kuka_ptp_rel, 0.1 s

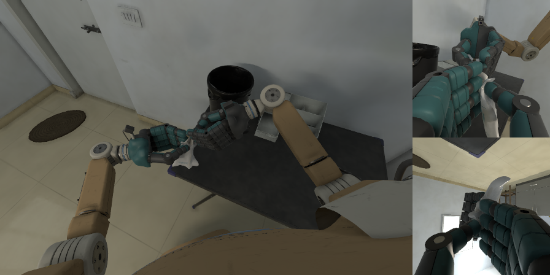R joints 7 27 102 89 -85 -159, 448 -134 983, 11 90 -43, -99 12 0, 0, tips 0 -13 180, 43 7 184, 14 7 184, -14 7 184, -43 7 184. L joints 23 -1 60 93 -96 0, 450 -69 955, -21 -98 5, -96 22 15, 1, tips 0 19 181, 43 -8 185, 14 -8 185, -14 -8 185, -43 -8 185. Torso joints 599. Camera 88 -28 1488, 55 -20 -81, -35 -94 0

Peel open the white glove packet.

R: GRIP(0.4)
L: PTP_REL {A1 -0.13, A2 0.01, A3 0.24, A4 0.00, A5 -0.04, A6 0.11}
L: GRIP(0.1)
